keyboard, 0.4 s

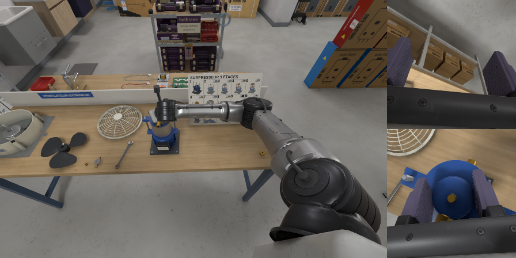R -165 567 530, -38 71 60, 85 1 53, 52. L -462 216 -50, 0 100 3, 88 -1 48, 94. Base. Head -62 52. Camera 805, 0 79 61, 100 0 0

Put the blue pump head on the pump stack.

R> z16
